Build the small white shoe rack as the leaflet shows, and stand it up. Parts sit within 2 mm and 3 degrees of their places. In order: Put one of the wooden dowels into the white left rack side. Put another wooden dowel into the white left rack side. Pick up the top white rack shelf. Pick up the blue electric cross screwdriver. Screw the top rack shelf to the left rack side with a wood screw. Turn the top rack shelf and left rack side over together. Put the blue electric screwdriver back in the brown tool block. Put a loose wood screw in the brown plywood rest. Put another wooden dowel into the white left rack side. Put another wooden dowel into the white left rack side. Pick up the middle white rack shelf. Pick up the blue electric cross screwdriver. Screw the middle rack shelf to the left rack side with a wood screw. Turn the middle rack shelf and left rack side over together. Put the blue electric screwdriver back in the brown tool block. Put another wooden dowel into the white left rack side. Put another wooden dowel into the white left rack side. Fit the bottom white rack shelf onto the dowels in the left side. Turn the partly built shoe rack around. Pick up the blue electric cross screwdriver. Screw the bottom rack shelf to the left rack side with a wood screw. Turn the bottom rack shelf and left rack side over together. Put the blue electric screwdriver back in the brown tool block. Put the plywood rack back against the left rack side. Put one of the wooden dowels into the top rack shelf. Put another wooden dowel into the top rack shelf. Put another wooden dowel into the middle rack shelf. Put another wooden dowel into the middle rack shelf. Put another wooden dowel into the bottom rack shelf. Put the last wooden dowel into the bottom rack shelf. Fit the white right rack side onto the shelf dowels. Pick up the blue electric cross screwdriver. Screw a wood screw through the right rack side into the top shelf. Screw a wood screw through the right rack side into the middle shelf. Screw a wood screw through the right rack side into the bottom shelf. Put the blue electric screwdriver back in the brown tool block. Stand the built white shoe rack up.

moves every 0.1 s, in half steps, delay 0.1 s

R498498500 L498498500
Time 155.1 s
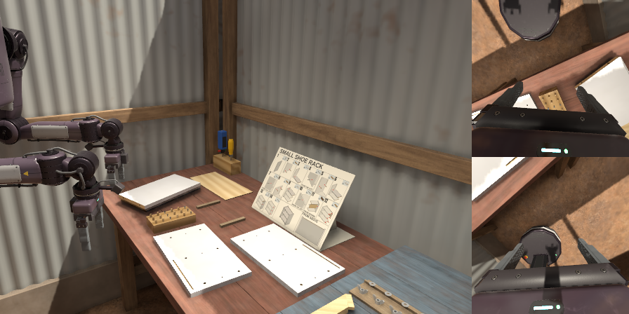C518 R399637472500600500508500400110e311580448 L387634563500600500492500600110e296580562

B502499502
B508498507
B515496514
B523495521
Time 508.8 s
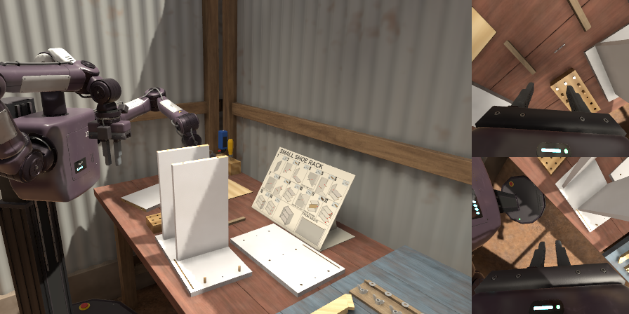C518 R408592503500600499600499490020e359524442 L453654598501600498486499401066e407565652

B497479564
B497478567
B497476571
B497475575
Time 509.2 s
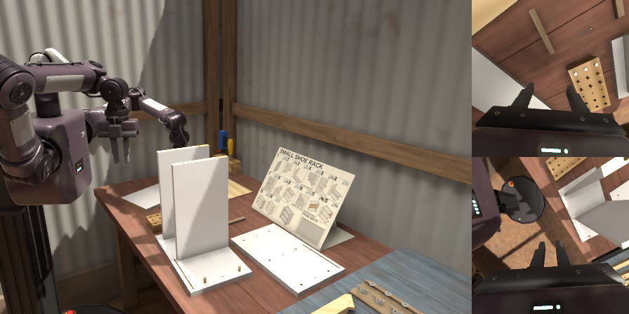C518 R412592509501600499600499510020e377524439 L438654612501600499505499400066e383565655

B497474578
B498474580
B497473582
B497473583
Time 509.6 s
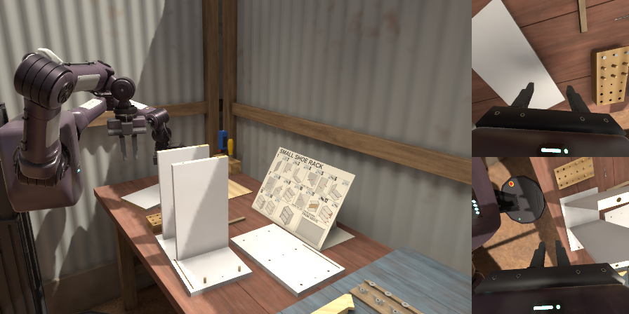C518 R417592518501600499593500537020e403524442 L414654624502600499532499405066e346565650

B497473583
B497473583
B497472582
B497473580
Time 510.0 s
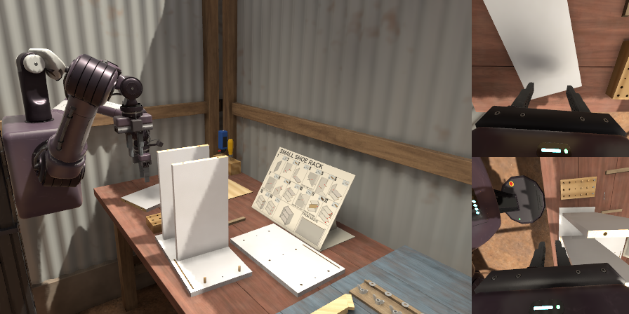C518 R418592526501600499583500556020e420524448 L391654629502600499553498415066e323565641

B497474579
B498475576
B498476573
B497478569
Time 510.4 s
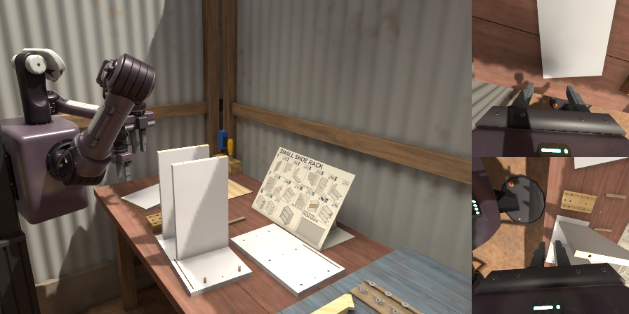C518 R418592536501600500565500576020e442524463 L365654628502600500573499432066e294565619

B497479564
B497480559
B498482555
B498484549
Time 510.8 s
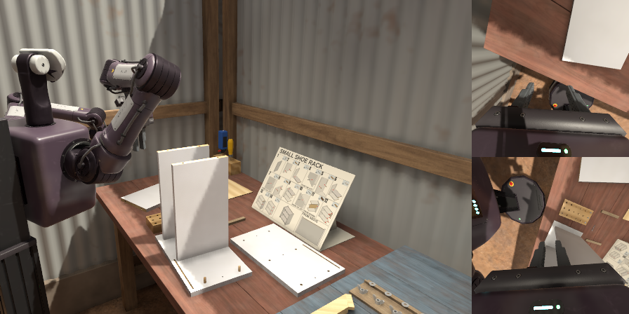C518 R416592542501600500551499586020e451524472 L349654624502600500583499445066e281565605

B498486543
B498488536
B499490530
B499493523
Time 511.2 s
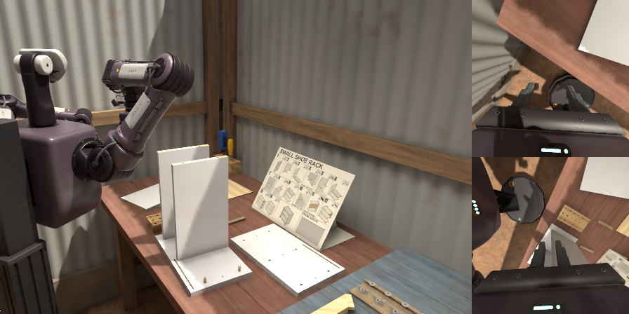C518 R414592547501600500539499592020e459524484 L337654619502600501590499457066e271565589

B499495516
B499497508
hold
hold
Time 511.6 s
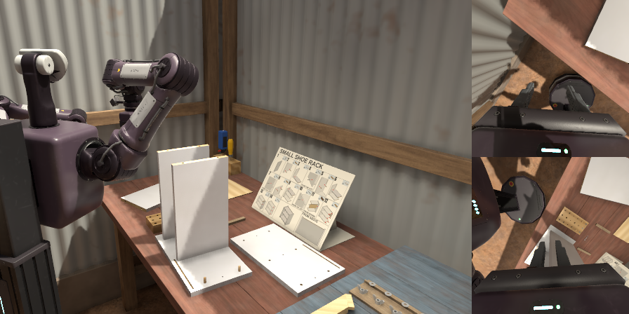C518 R414592548501600500537499593020e460524486 L334654617502600501591499459066e269565585

hold
R495530523502486502540 L523504507497500496500
R489562550507472505540 L544510514497500492500
R488584570509466507540 L555514519497500490500
R486592577509462507540e504518572 L555514517495502491500
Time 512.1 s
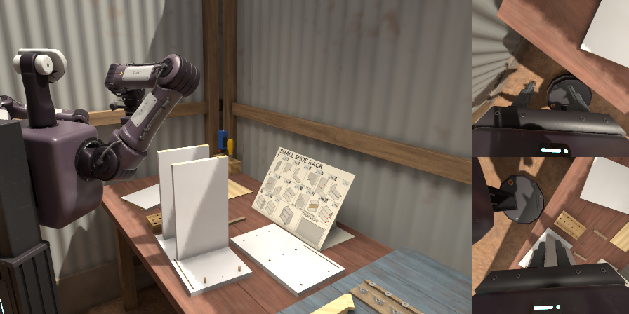C518 R412598553500600502527498596023e462526492 L338655619505600499591495459066e272566588

R483596579511458505528e497518577 L551512515495502491500
R481596579513458504500e493524582 L551512515496502488500
R483598579515460504500e491530582 L553512515496502488500
R485598581515460504500e487534583 L553512517495502491500
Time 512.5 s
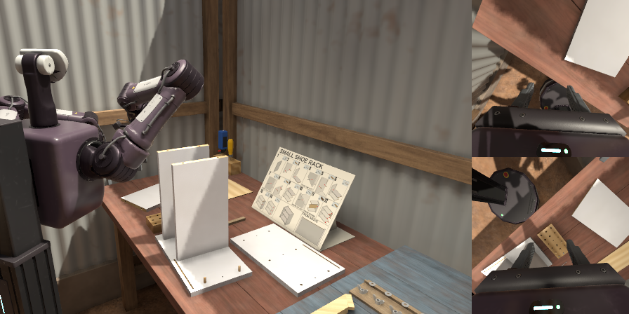C518 R409619571494600508497492600065e461530509 L350659623512599495590487459066e280567592

R485598581515458504500e483540583 L553512517495502491500
R483598581515458504500e481546579 L553512517496502488500
R483596579516460502500e483558579 L551510515496502488500
R484592577518462500500e490572574 L550510513495502491500
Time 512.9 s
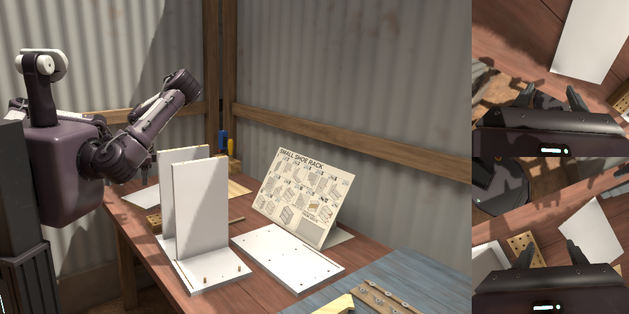C518 R405641589487598514467483593065e457538526 L362662628519598491588479458066e288570596

R487582568516466500500e497580563 L546512514497502490500
R488572558512470500500e495574551 L538516511497502492500
R490556546510478501500e491556538 L523522507
R494544531510484501500e496546527 L508528499
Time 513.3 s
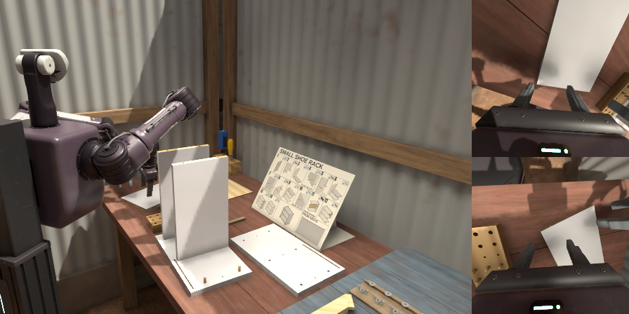C518 R402661606482596520443473578065e455556541 L373666631526596487586471457066e297574598

R498536514506492499500e504544518 L499526496
R498534502e502538514 L497522496
R500530498 L500514498
R502524498
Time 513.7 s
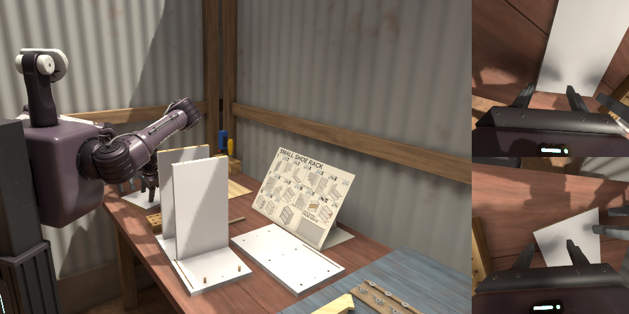C518 R401668609481596522439471574065e455562544 L373671631526596487586471457066e297576599

R502512498
hold
hold
hold
R500500498
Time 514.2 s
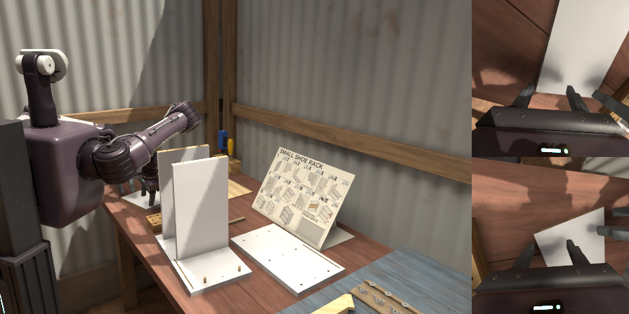C518 R401672609482596522439471574065e455564545 L373672631526596487586471457066e297576599

hold
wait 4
R502498500 L500500498
hold
hold
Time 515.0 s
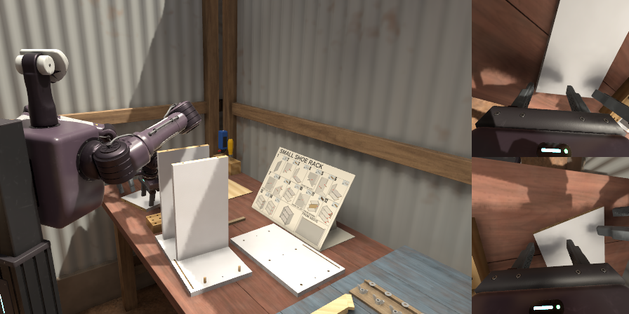C518 R401672609482596522439471574065e455564545 L373672631526596487586471457066e297576599

L500498498
hold
R500500498
R499502496 L500502498
R501506496502498500500 L502506498
R501514496 L501514496
R502520498 L501518496
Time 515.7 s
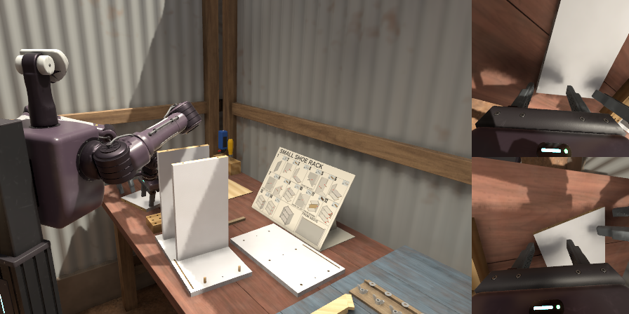C518 R401672609482596523439471574065e455565545 L373673631526596487586471457066e298577599

R500520500 L501520496
R496516503 L505516495
R492508503 L509508493
R489500506 L511500488
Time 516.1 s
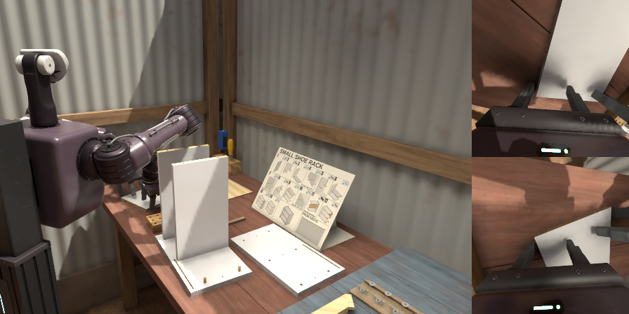C518 R401677609481596523439471573065e454568546 L374677631526596487586471457066e299579599

R489498508 L512498486
R485498510 L514498484500500498500
R482498513 L520496481
R476498517 L523496479
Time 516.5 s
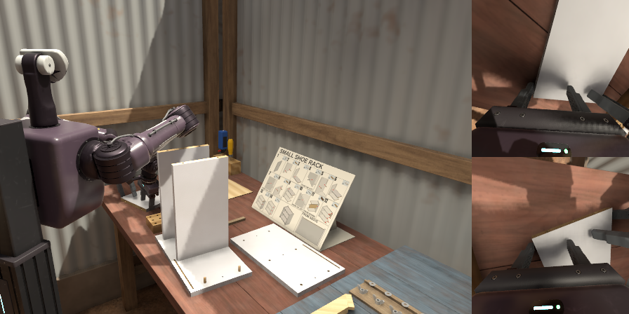C518 R400677610483596521438473574067e452568547 L374677630525596489586472457067e299579599

L523496479495500497497
L523496479
hold
hold
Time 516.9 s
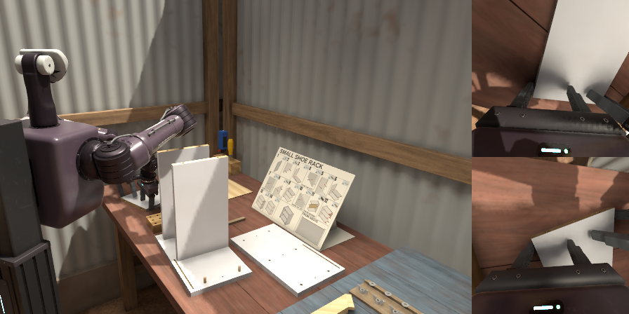C518 R400678610485597519437476574068e450568549 L374677630523597490587475457069e300579600

hold
hold
hold
R478478517 L524480481
R478458517 L526464480
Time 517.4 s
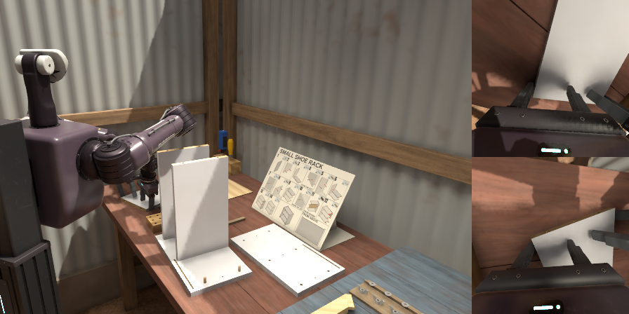C518 R400677610485597519437476574068e451567548 L374677630523597490587475457068e300579600

R476436517 L524444481
R476424513e506464485 L523430477
R471414508 L518420471
R466408501 L514414468
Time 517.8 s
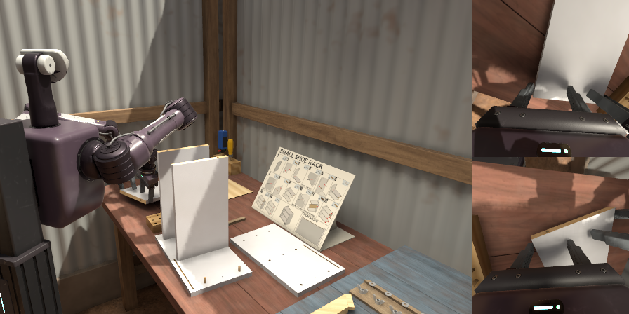C518 R400664610485597519437476574068e452559545 L374664630523597490587475457068e297572598

R459406496 L509412460e478464489
R456408490 L504414455
R451410485508502511507 L499416450493502491507
R449414481 L497418446
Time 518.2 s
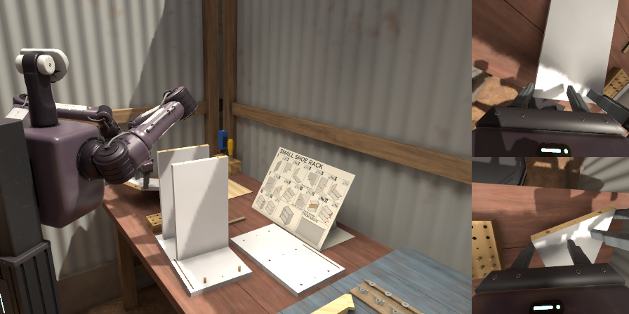C518 R396648606486597519437476574069e453552541 L371648625523597490587475457068e292566596

R447416479e501466476 L494422444
R444418475510500511500 L492424443492500489500
R444418473512500512500 L492424443e458474474
R446418475512502512500 L492424443492500487500e459466467
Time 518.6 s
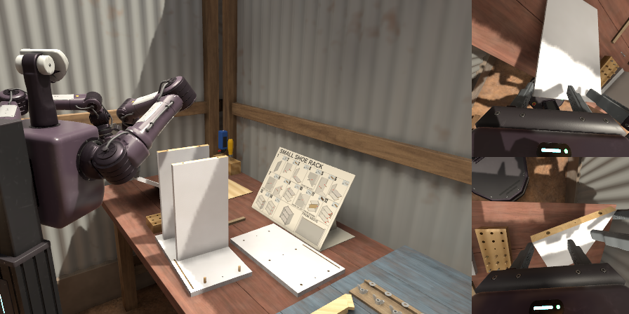C518 R389631597485597519437475574069e453541533 L363631616524597489587474457069e281558589

R448416477512502512500 L494422442492500487500e461464463
R449414481512502514500 L495420446490500487500e467470466
R458410492514502514500 L502416457490500487500e478470469
R470408504514502514500 L514416472490500485500e492462471
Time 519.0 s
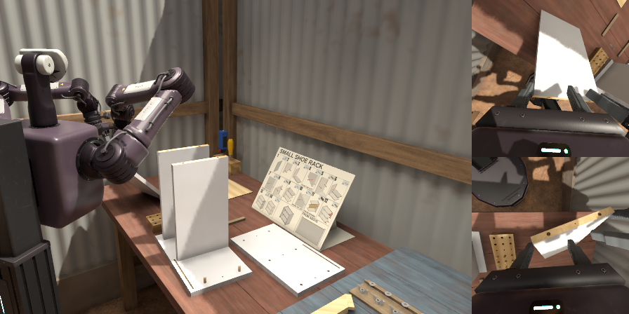C518 R383614590483596522438473573069e453535526 L358614609526596488586471458069e274549581

R490416530514502516500 L534424495490502485500e518458483
R509430553514502516500 L553436519490502485500e543466502
R524446571514502514500 L568452537
R529460581514502512500 L573466546492500487500
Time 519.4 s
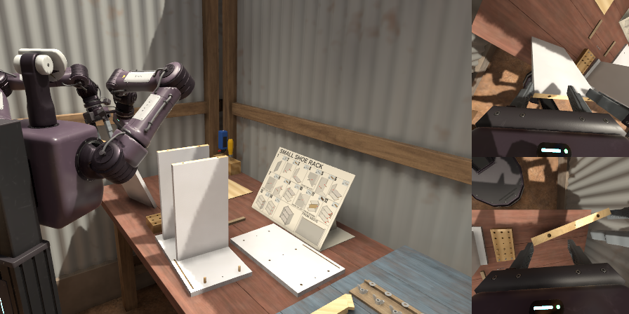C518 R387602594480595524439469573069e454532522 L362602614529595486585468458069e278541578

R532468582514500512500 L573474546492500487500
R531474578514500512500 L573480544492500487500
R526480573 L570486539
R521484566 L565490533494500489500
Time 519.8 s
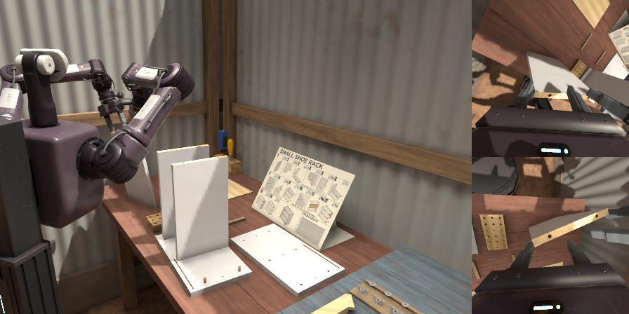C518 R400597610478594526440466572069e452533525 L374597630531594485584466458068e300536582

R512488555e494510517 L558494522
R502492542511498509500 L548496510
R491500523511488509500 L532498498
R483510508509478509500 L519498489
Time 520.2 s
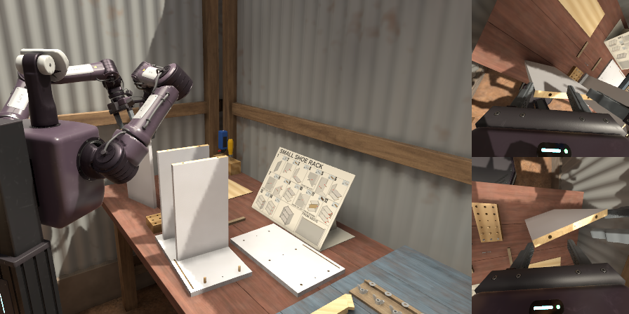C518 R405597617478594526438466571069e450533526 L380596637532594486584465458068e310536583

R482518500507472507500 L512498488
R486526498507470507500 L509498491
R490524497505476507500 L507498493
R492520497503484506500 L507498495
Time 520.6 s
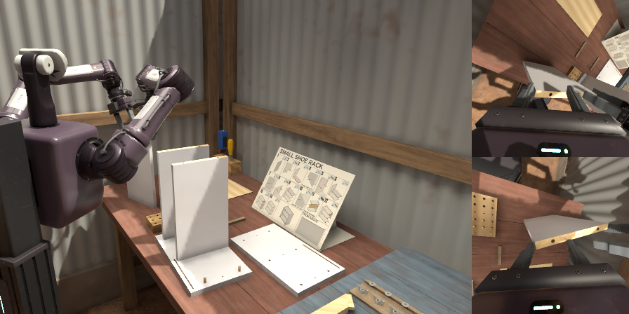C518 R404599616470593523426463556066e453535527 L379596637534593484583463459066e310537584

R494514499503490504500
hold
R494508497
hold
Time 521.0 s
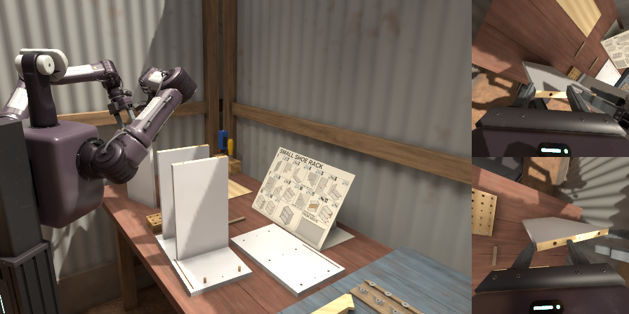C518 R404600616468592522424461552066e454536527 L379596638534592483583462459066e310537584

L505496493
R497508496 L500490498
R501508494 L492482503
L491474505498490502500
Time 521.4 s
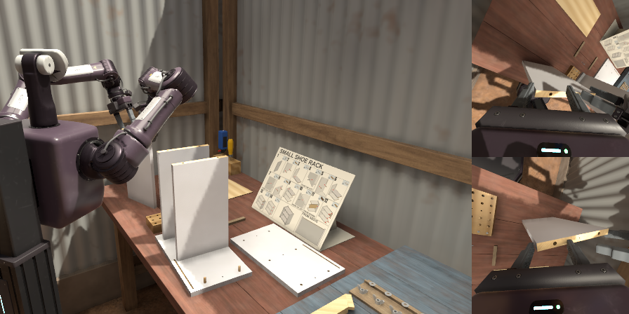C518 R404600616467592523424460552066e455536526 L379595638535592483582461459065e310537584

R503506494 L492474503499478506475
L497482496497466510500
L497492494496454515500e505490491
L499498492497444519500e506486487
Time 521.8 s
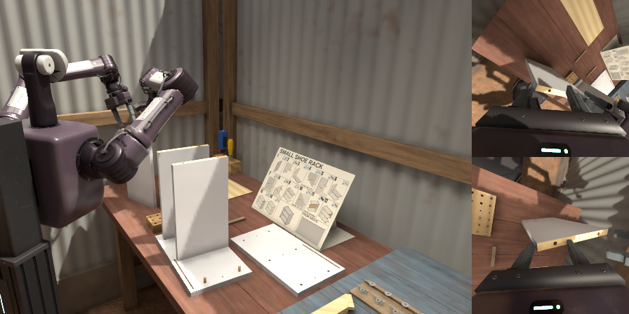C518 R404600616467592523424460551066e455536526 L377591639531594489593467482057e311534582

L499502490497438521500e512488488
L501502490497436521500e524488487
L499502492497436521500e534486485
L499504490497438519500e542488484
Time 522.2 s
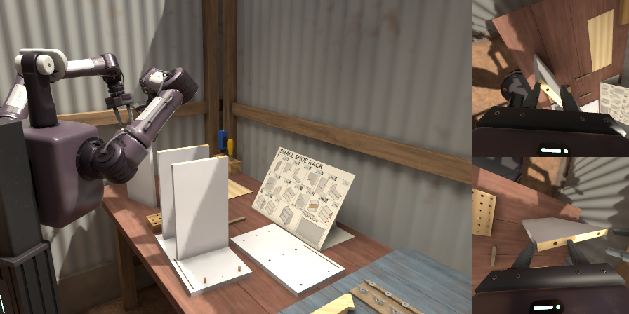C518 R404600616467592523424460551066e455536526 L377591638521598498595480523040e313532579

L501504490497440519500e550490481
L500502488496446517500e554490478
L502500488496452515500e552494483
L502502488496458513500e552500485
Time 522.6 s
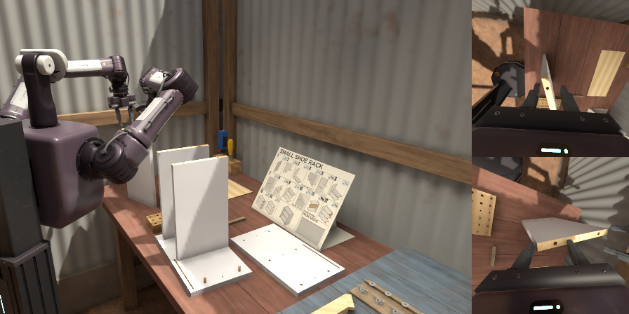C518 R404600616467591523424460551066e455536526 L377592636508600501578493562040e321529574

L508504485498464512500e548500483
L524514472499476508500e533500487
L537526465499490504500
R501506494 L527546474
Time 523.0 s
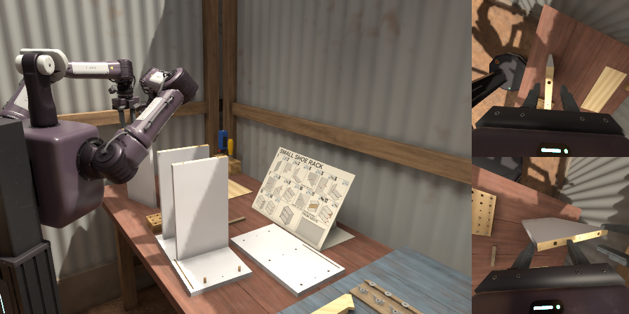C518 R404600616467591523424460551066e455536526 L382595631500600500562500578040e330528571

L509564489500500500500
L500572498
L498566500
L498554498
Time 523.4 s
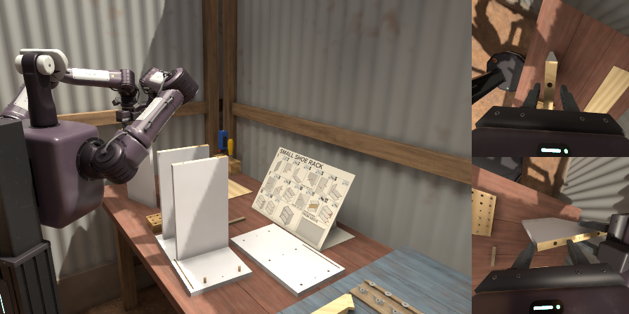C518 R404600616467591523424460551066e455536526 L383610630500600500562500578040e325533578

L499538496502500500460
L499520496
hold
hold
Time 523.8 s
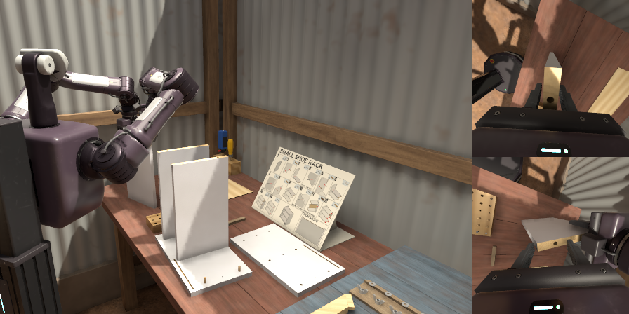C518 R404600616467591523424460551066e455536526 L383616630500600501562500578020e324535580

hold
L500498498
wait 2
R510490486
R521474477
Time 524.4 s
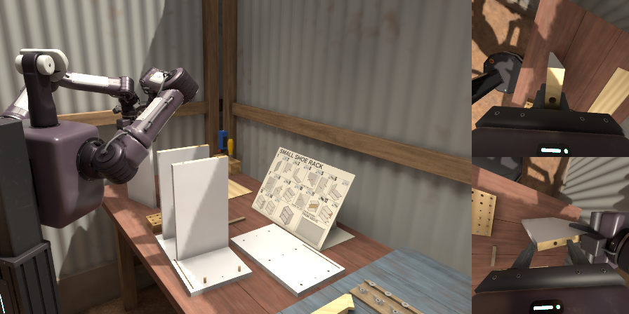C518 R405600615467592522424461552066e455536525 L384616630500600501562500578016e324535580

R534460469
R545458459 L499494496
R543462464 L499478496
R535468475502500502500 L497460494
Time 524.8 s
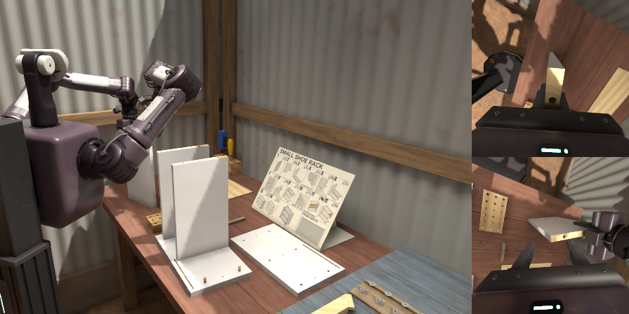C518 R414591608467592522424461552066e459533517 L384615630499600501562500578016e324535580

R516466488 L494450489
R503464495e483484496 L491444477
R496464499 L482438456
R495464497 L473434437e461464467
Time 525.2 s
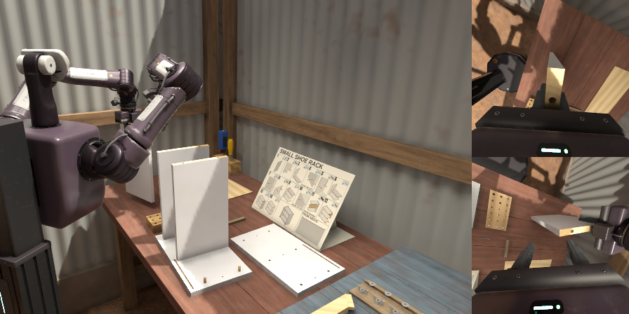C518 R416584607467591523424459551066e458530514 L382603625499600501562500578016e322529575

R497462496 L469430423e456458456
R497466496 L469426420e457458451
R498478498 L470424417e460458443
L473430423e465464438
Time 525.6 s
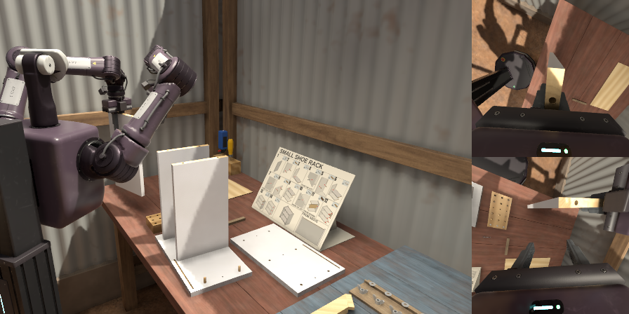C518 R416577607467591523424459551066e455527513 L375588608499600501562500578016e311519563

L481456452e480480460
Le496494488
hold
hold
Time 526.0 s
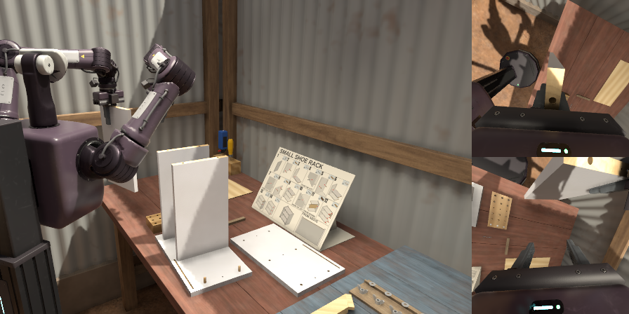C518 R416578607467591523424459551066e455527514 L373584603499600501562500578016e308516558

L499494496498500498500
hold
R497496492
R497498492
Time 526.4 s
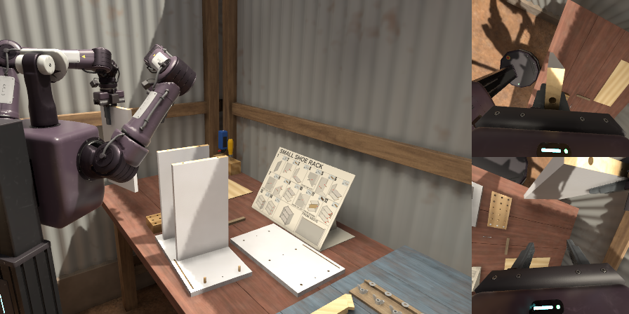C518 R416577607467591523424459551066e455527513 L373583602499600500562500578016e308516558

hold
hold
L500496498
hold
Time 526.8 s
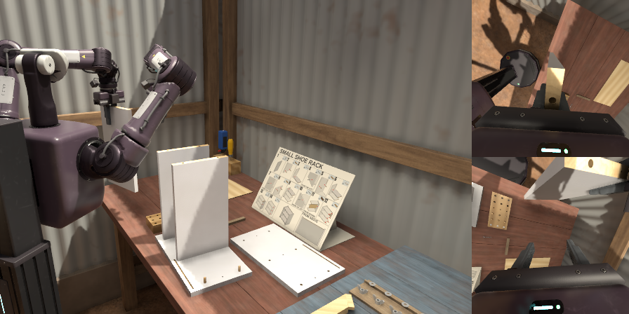C518 R416578607467591523424459551066e455527513 L373583603499600500562500578016e308516558

R497496496
R497492496 L499488496
R498484498e497486505 L497480496e504484499
R500476498e499474506 L497472496e500474502
R499466496e501468506 L499464496e503466504
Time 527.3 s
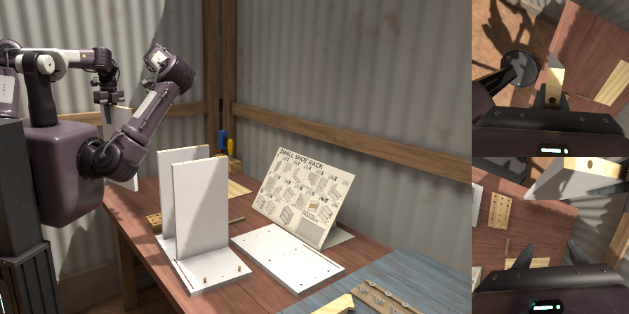C518 R416575607467591523424459551066e455524513 L373581603499600500562500578016e308513557

R497460496e499464506 L499458496e505464503
R497452496e495458505 L500448498e506458499
R499448496e493456505 L499442496e510456497
R499450496e493456505 L497444496e508458497
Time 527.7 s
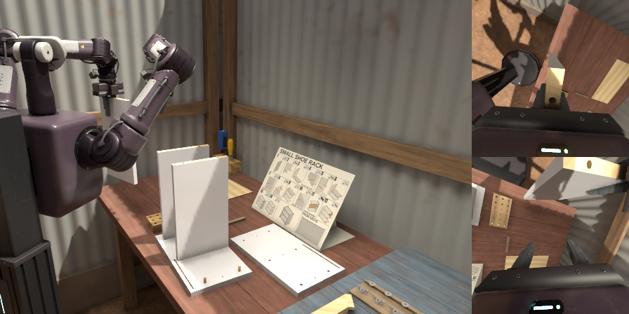C518 R416567607467591523424459551066e455517513 L373573603499600500562500578016e309506557

R498456498e495460507 L498452498e504460501
R498458498e497460506 L500456498e503462504
R498458498e497460506 L500456498e505460503
R498456498e497460506 L499454496e504460501
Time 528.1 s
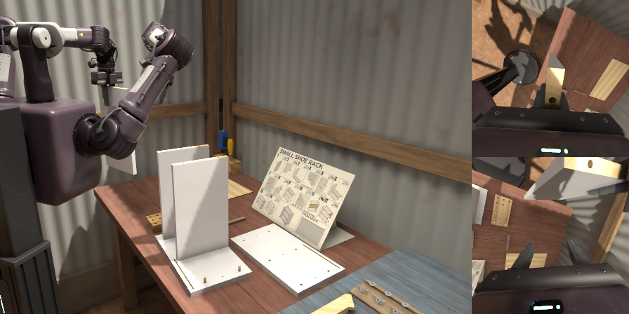C518 R416556607467591523424459551066e454506513 L373562603499600500562500578016e309495556

R497458496e499462506 L497454496500500498500e503460504
R499458496e499460504 L497454496e505460503
R499456496e497460505 L499452496e506460501
R497458496e497460506 L499454496e506460501
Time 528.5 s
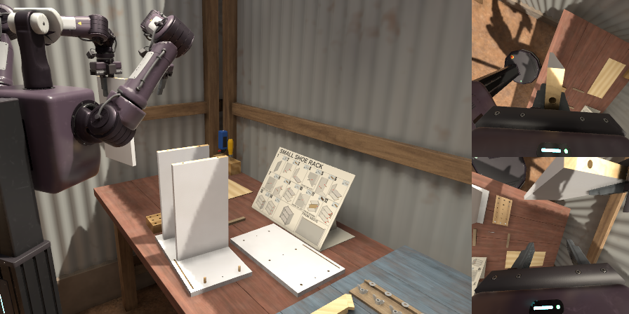C518 R416548607467591523424459551066e454499513 L373554603499600500562500578016e309488556

R497460496e499462506 L499456496e505462505
R500458498e497460506 L497454496e506462503
R500460498e497462506 L498456498e506462503
R497460496e499462506 L500458498e505462503
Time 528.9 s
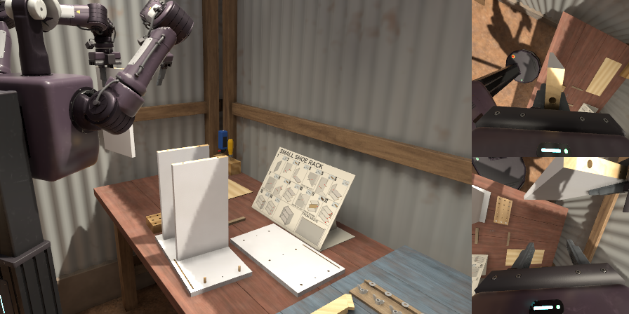C518 R416539607467591523424459551066e454490513 L373545602499600500562500578016e309479556

R497458496e499460506 L499456496e506460503
R497456496e497460506 L497452496e506460503
R497460496e499462506 L497456496e505462503
R497462496e499462506 L499458496e505462503
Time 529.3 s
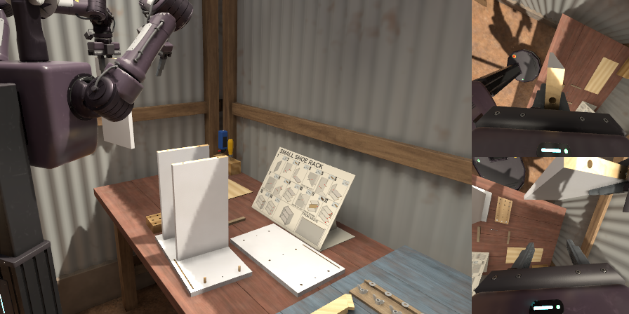C518 R416529607467591523424459551066e454479513 L373535603499600500562500578016e309468556

R499460496e499462506 L499456496e506462503
R499458496e497460506 L499454496e506460503
R500458498e497460506 L499454496e506460503
R497458496e497460506 L497454496e506460503
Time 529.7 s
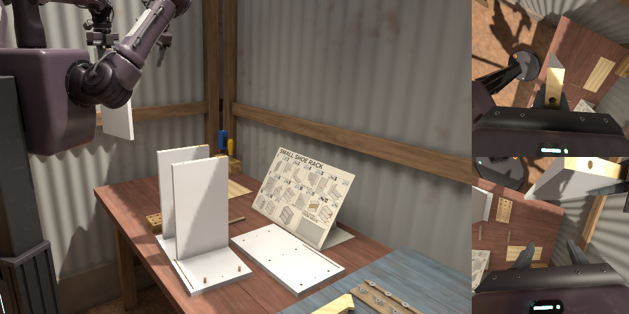C518 R416520607467591523424459551066e454470513 L373526603500600500562500578016e309459556

R497458496e497460506 L497456496e505462503
R497458496e497460506 L497456496e505462503
R497462496e499462506 L499458496e505462505
R497468496e503464508 L499464496e501464510
